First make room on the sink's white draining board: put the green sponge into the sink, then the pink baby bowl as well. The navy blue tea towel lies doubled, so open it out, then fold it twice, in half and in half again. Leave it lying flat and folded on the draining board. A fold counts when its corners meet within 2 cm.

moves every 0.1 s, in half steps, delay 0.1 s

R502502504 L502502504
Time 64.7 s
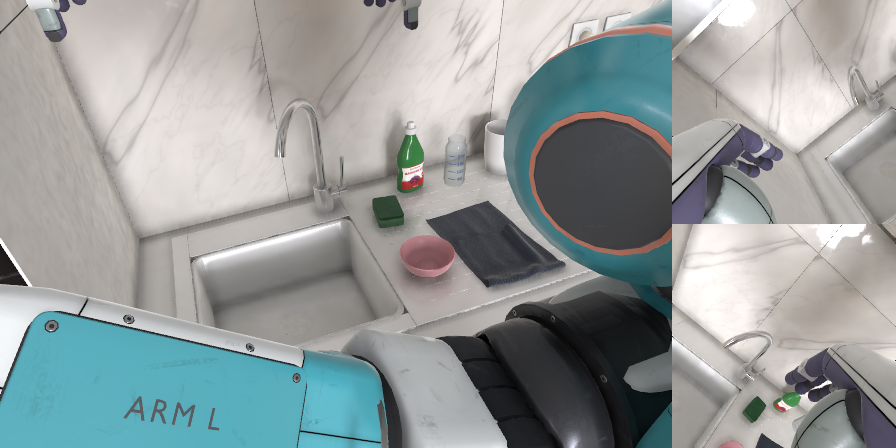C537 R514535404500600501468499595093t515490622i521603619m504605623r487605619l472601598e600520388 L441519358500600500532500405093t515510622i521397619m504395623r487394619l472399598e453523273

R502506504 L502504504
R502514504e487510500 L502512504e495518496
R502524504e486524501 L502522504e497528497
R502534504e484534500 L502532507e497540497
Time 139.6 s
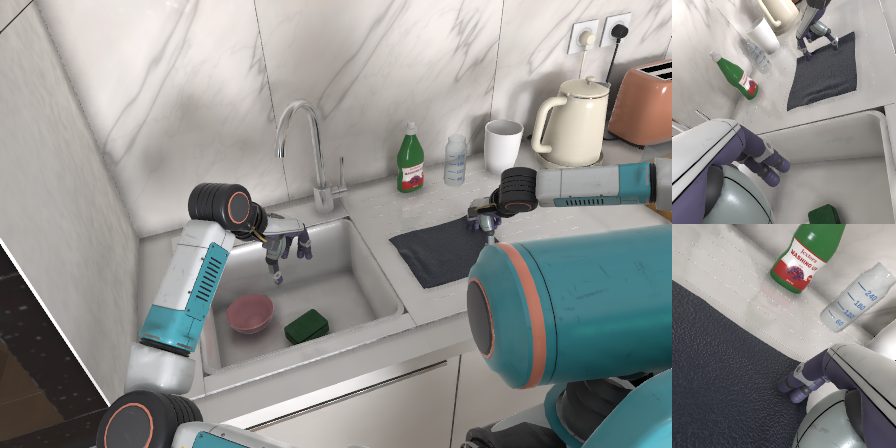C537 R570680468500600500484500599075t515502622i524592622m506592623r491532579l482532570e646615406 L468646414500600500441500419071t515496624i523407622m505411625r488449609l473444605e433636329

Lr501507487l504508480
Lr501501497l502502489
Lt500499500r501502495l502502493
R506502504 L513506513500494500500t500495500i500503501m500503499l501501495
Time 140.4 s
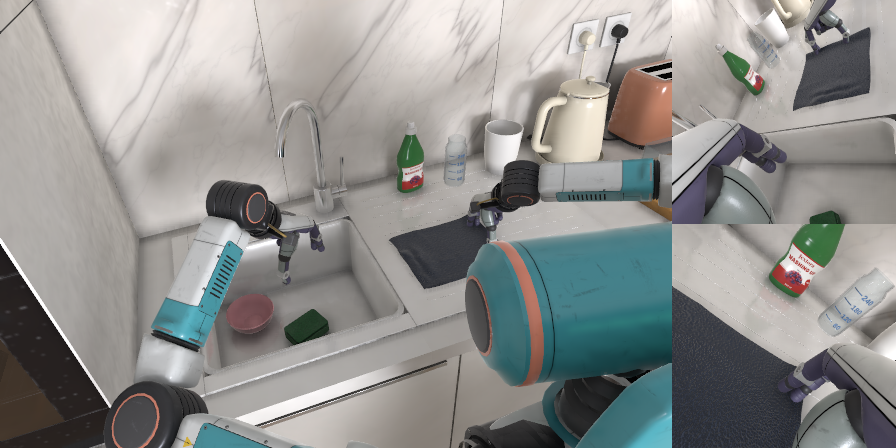C537 R571677468500600499480501598072t514505622i524591623m506592623r491532579l482532570e648614405 L474648419501600499449500414084t515501622i524403621m506402623r492469578l482467570e435636333

R517494509498472506500t500509500i500489500m500489500 L588522557500464498500t500489500i500509501m500511500
R512498507498478504500t500507500i500491500m500489500 L586522555498464498500t500491500i500510501m500511500e534494557
R506498504500486504500t500506500i500493500m500495500 L586520555500464498500t500494500i500511500m500511500
R506498504500492502500t500505500i500498500m500495500 L586520555500462498500t500495500i500511500m500511500
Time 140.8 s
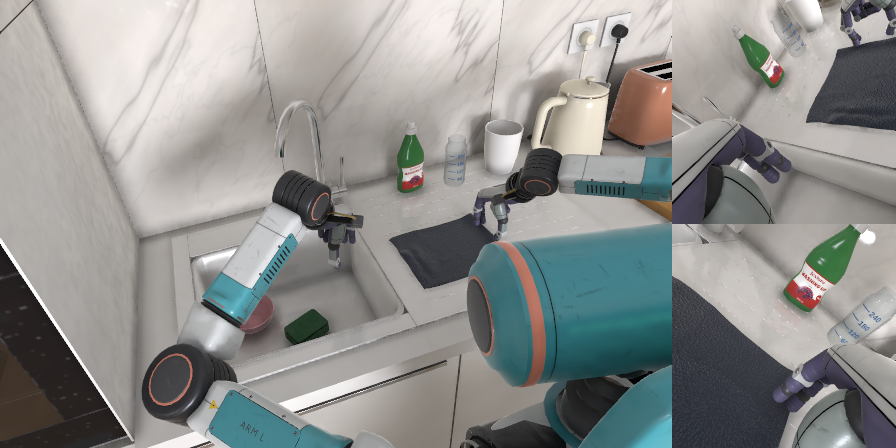C537 R574674469497600497461502592048t515515622i524578623m506578623r491532579l482532570e654616402 L493652430502600499473499404058t515488622i524415623m506416623r491469578l481467570e442636347

R504504504t500506500i500497500m500496500 L588524555500462498500t500495500i500510500m500505500
Rt500498499i499495499m500497499 L588522557500464498500t500494500i500504500m500505500
Rt500502499i499493499m500495499r501499496l501499498 L586524553500464498500t500493500i500503500
R502502500t500499500i500499500m500499500r500500499l501500500 L580532549500468498500t500500499i500504499m500504499r500500499l501500500e566500553
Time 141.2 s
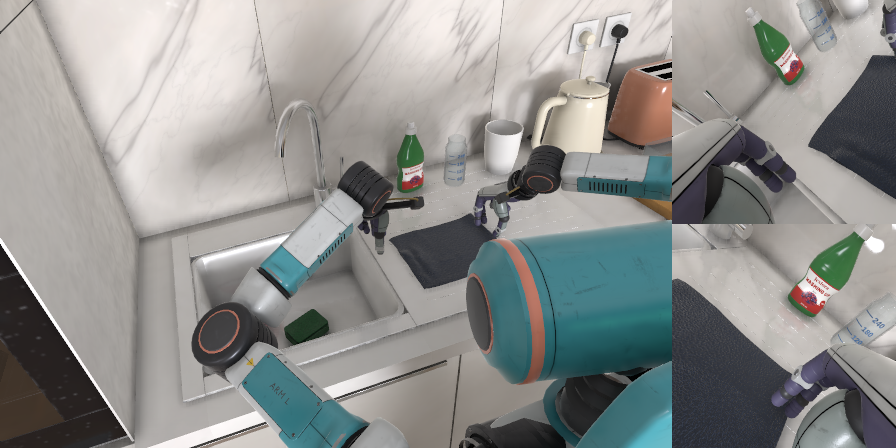C537 R574674470496600496458502591038t515520622i524573623m506573623r491532579l482532570e654616401 L512656442504600499502499400041t515482622i524427623m506426623r491469578l481467570e456636363

R506504504t500501500l500500501 L572546550500474498500t501491498i499508499m500508498r500501496l501501498
Rt500503500r500500501 L557554543500482500500t500499500i500499500m500499500r499500500l501500501
Rt500504500i500498500m500498500r500499499l501500500 L544558530t500496500i500499500m500501500r500500501l500500501
Rt500501500i500500499m500501500r500499500l501500501 L528552520t499502501i501496501m500496501
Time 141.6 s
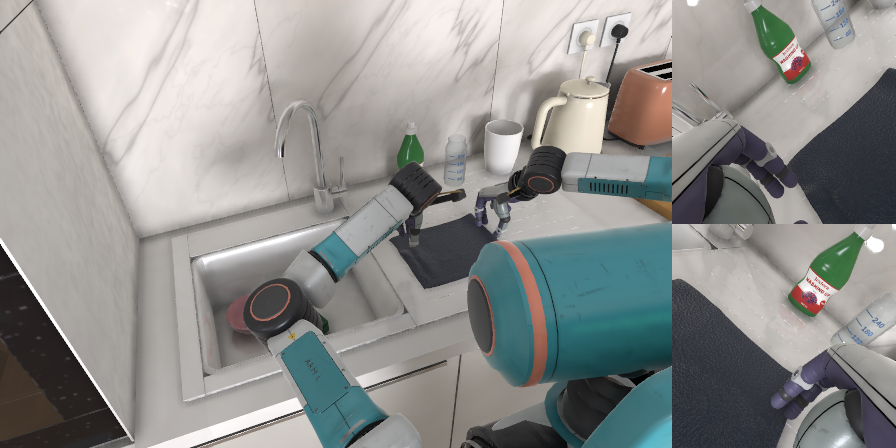C537 R575674469496600496458502591036t515520622i524572623m506572623r491532578l482532570e655616401 L527664451505600500522499402028t516475621i523432622m506432622r491469577l482468569e471637374

R502504504t500501500i500501500m500501500 L517540515
R502504504 L509526509i500499500
Rr500500499 L504512504
R498502502l500501500 L500504502
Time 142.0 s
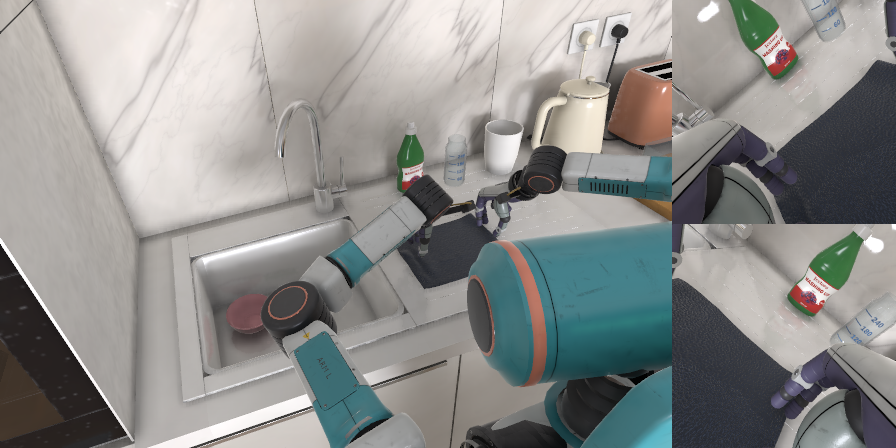C537 R575674469496600497458502591034t515522622i524572623m506572623r491531579l482532571e655616401 L532673455505600500522499402034t515477622i524428623m506428623r492469578l481468570e475642376

hold
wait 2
R502504502
R502506500
hold
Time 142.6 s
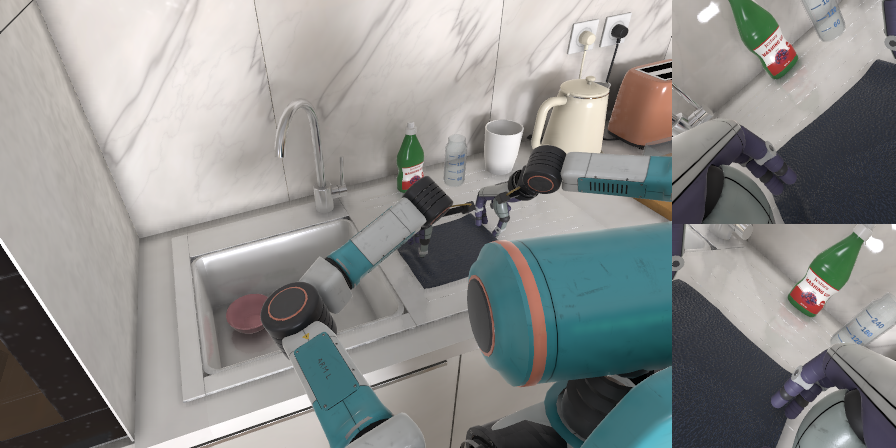C537 R575674469496600497458502591034t515523622i524573623m506572623r491531578l482532570e654616401 L532673454505600500522499402034t515477622i524428623m506428623r492469578l482468570e475642376

hold
R502504504 L502504504
R502514504 L500516504
R500526504 L500530502
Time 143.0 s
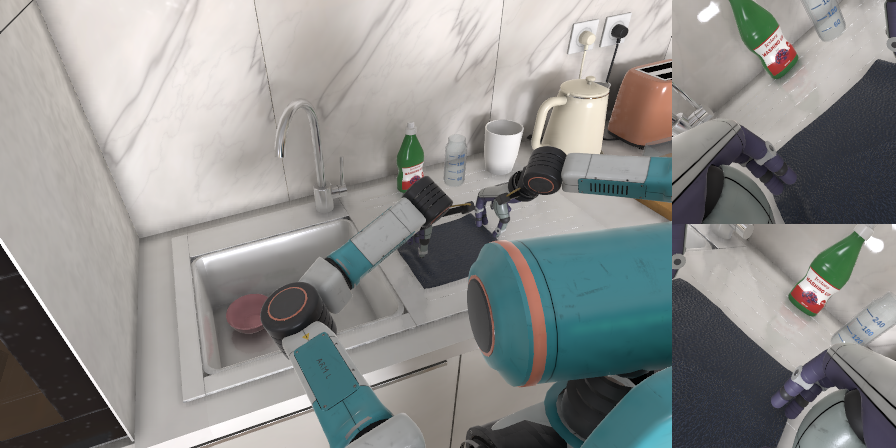C537 R575674469496600497458501591034t515523622i524573623m506572623r491531578l482532570e655616401 L532673455505600500522499402034t515477622i524428623m506428623r492469578l482468570e475642376

R500532502 L500536502
R500528502500500502500e494498504 L500532502
R502522502e496498502 L502524502e489506493
R502516504 L502520504
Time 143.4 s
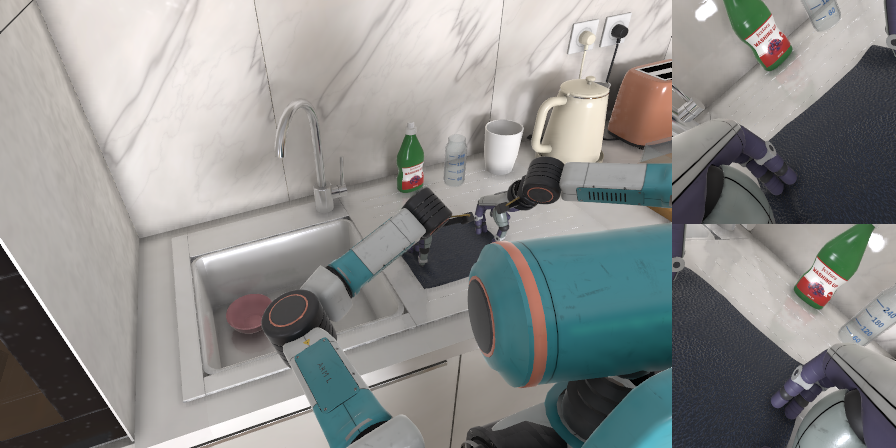C537 R575680469495600496458501591034t515523622i524573623m506572623r491531578l482532570e654617401 L532680454505600500522499402034t515477622i524428623m506428623r492469578l482468570e475645375

R500512504 L500512504
L500512504498500500500
hold
Rm501502501
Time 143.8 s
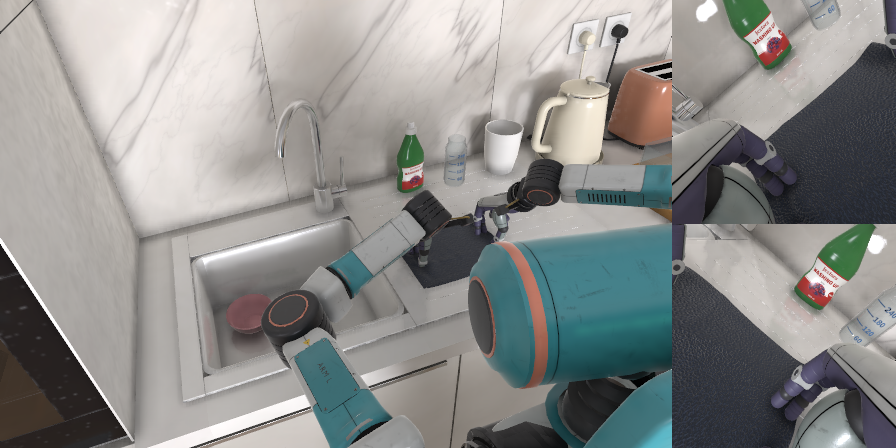C537 R574681469495600497458500591034t515523622i524573623m506570622r491531578l482532570e654618402 L532680455505600501522499402034t515477622i524428623m506429622r492469578l482468570e475645375

Rt500501500i500497500m501501501 L500510502t500498500i500501500m500500501
Rt500504500i500494500m500497501 Lt500495500i500504500m500504501
Ri500494500 L500512502t500495500
Rt500504501i500494500m500497501 Lt500495500i500504500m500505500
Rt499504500i500494499m500496500 Lt500496500i500504500m500505500
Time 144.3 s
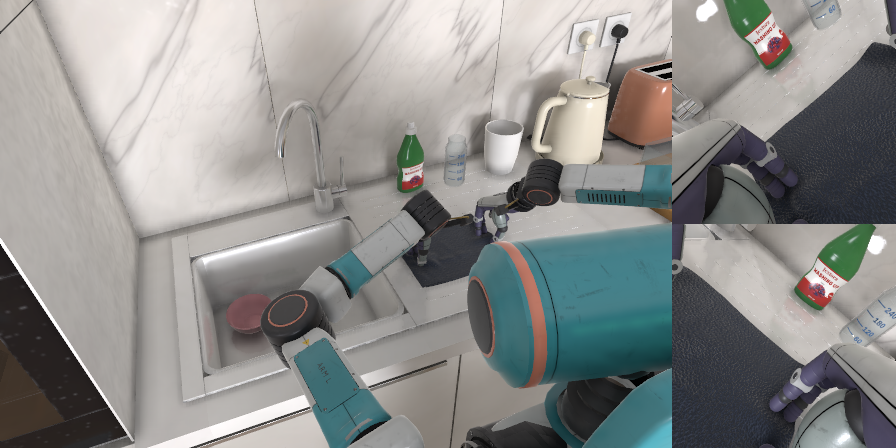C537 R574680469495600497458500591027t516525622i524567623m506568622r491531578l482532570e654618402 L531680455505600501522500402027t515474622i524431623m506432623r492469578l482468570e475645375

R502512502t499504500i500494499m500496500 Lt500496500i500504500m500505500
Rt500505499i500495499m500496500 Lt500496500i500504500m500504500
Rt500504500i500498500m500497501 L502514504t500496500i500504499m500504500
R504512504t500504500m500497501 Lt500496500i500504499m500504500
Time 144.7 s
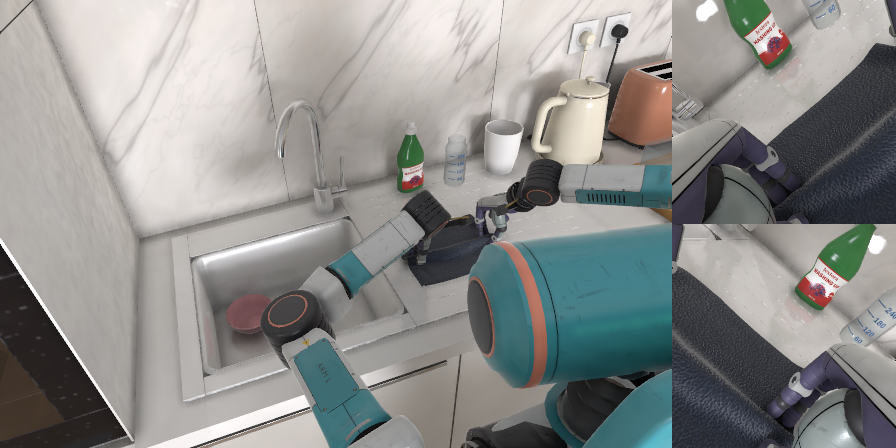C537 R574680469495600497458500591016t515530622i524560622m506562622r491531578l482532570e654618402 L531680454505600501522499402017t515469622i524436623m506439622r492469578l482468570e475645375

Rt500504500i500499500m500497501 Li500503500m500503501
Rt500504500i500497499m500497501 L502512502t500497500i500501500m500503501
Rt500504500i500495499m500497501 Lt500497500m500503501
Rt500504500i500497499m500497501 Lt500496500i500502499m500504500
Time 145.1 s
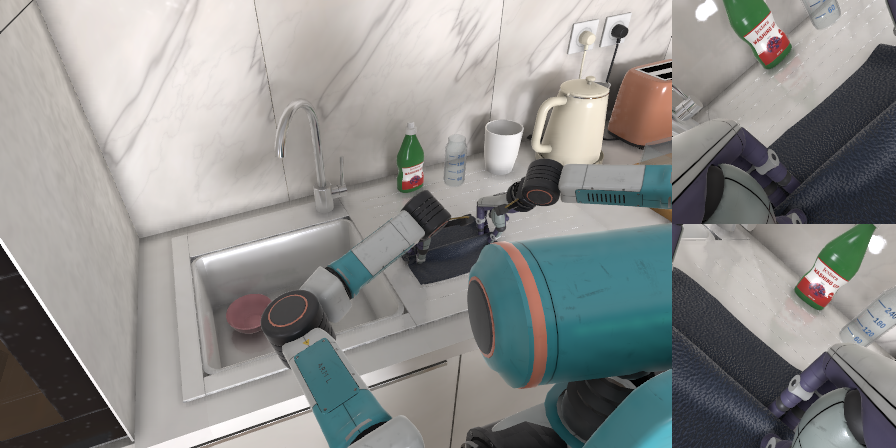C537 R574680469495600497458500591008t515534622i524558622m506557622r491531578l482532570e654618402 L532680454506600501522499402008t515465622i524440622m506444622r492469578l482468570e475645375

Rt500504500i500502500m500497500 Li500504499m500504500
R504514502t500505500i500499500m500496501 Lt500496501i500501500m500504501
Rt500505500i500496499 Lt500495500i500499500m500504500
R504514502t500502499m500499500 L500514504t500499500m500501500
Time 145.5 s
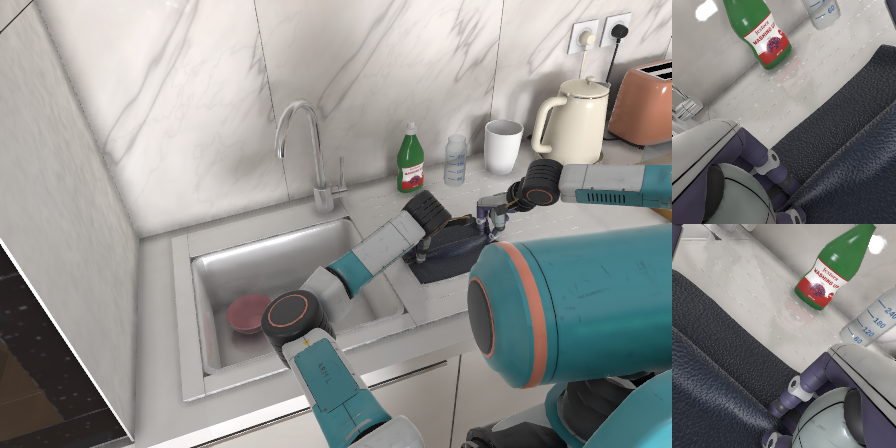C537 R574680469495600497458500591003t515537622i524557622m506553623r491531578l482532570e654618402 L532680454506600501522499402003t515463622i524442622m507448623r492469578l482468570e475645375

R504514502i500495499m500501500 Li500503499
Rt500502499i500494498 L500514504i500504499
Rt500504499i499498500m500499500
Rt500509497i498497499m500496498r500500498l501500499 L500512504i500498501
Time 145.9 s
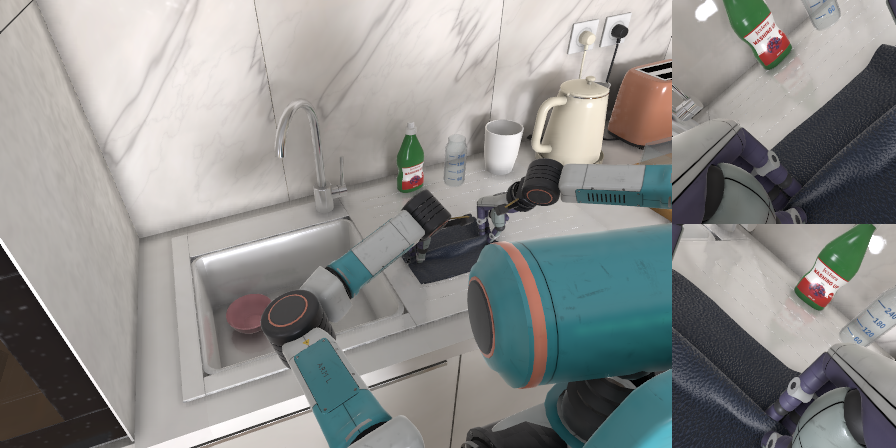C537 R574680469495600497458500591001t515536623i525552620m506552623r491531578l482532570e654618402 L532680454506600501522499402002t515464623i524444621m507448623r492469578l482468570e475645375

R504514502t501511497i498496499m500495498r500499496l501499496 Li500501500
Rr500499496l502499496 Li500503499
Rr500499496l502499496 Li500504499
Rr500499496l502500496 Li500504499
Rr500499496l501499496
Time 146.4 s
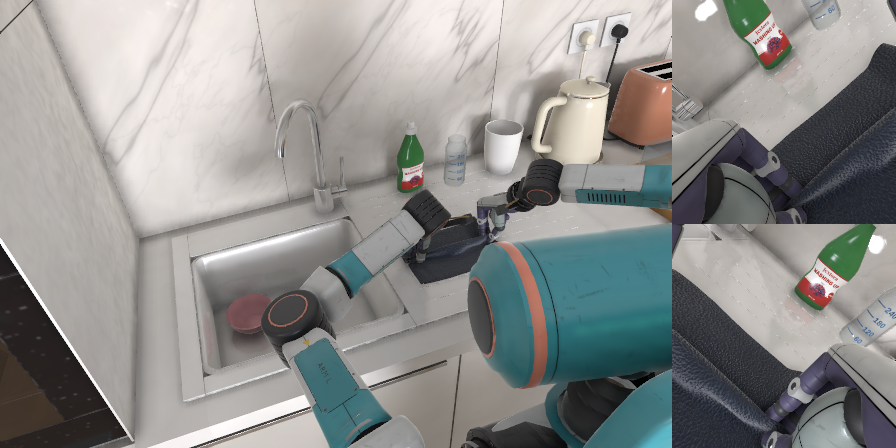C537 R574680469495600497458501591000t515537623i524553621m507552623r491530574l483531566e654618402 L531680455506600500522499402002t515464623i524445621m507449623r492469578l482468570e475645375

Rr500499496l501499496 Li500505498
Rr500499496l500500497 L502514502t500495498i499502499m500502499
Rr500499496 Lt500490497i498503499m499505498r500500497l501500498
Rr500500496 L500512502t501489497i498503499r500501496l502501496
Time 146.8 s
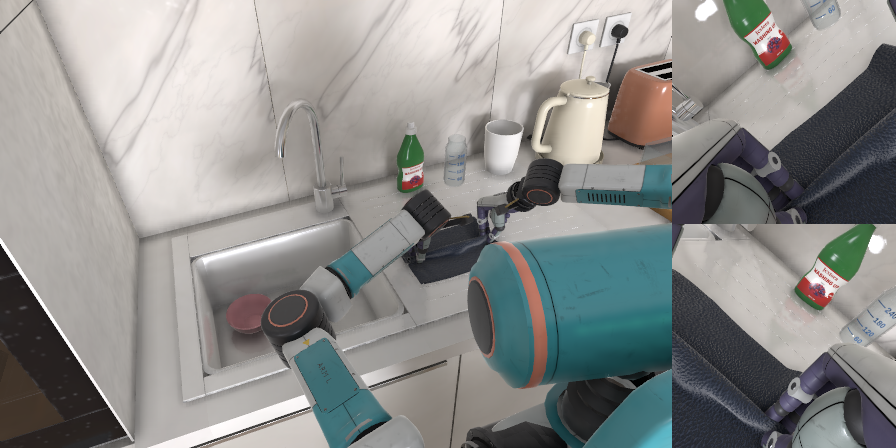C537 R574680469495600497458501591000t515537623i524553621m507552623r492529570l484530560e654618402 L532680454506600501522499402001t515464623i525448620m507449623r492469578l482468570e475645375

Li499504499r500501496
Rr500500497 L500512504r500501496l502501496
Rr500500497 Lr500501496l501501496
Rl501500500 Lr500501496l501501496
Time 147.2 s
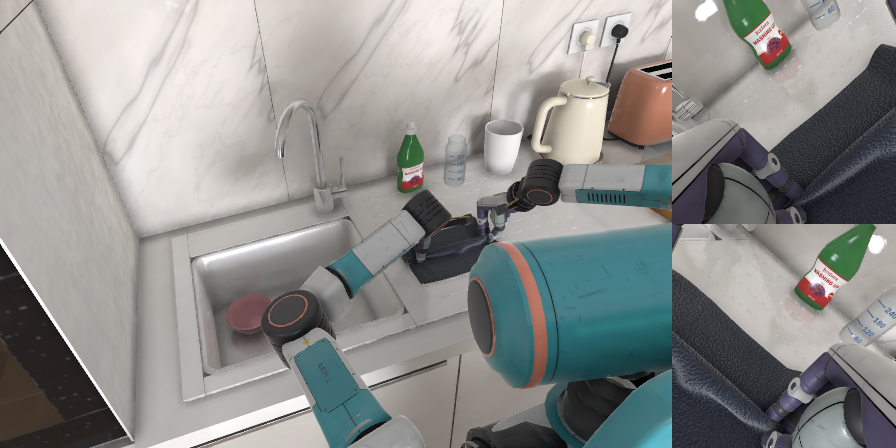C537 R574680469495600497458501591000t515537623i524553621m507552623r492529567l483531559e654618402 L532680454506600501522499402000t515463623i524447621m506449623r492470574l483469566e475645375

Lm500505498r500501496l501500497
R504512504 L500510504r500501496l501500498
R504500504r500501498 L500500504r500501496l500500498
R504486506 L500486506i499504499r500500496
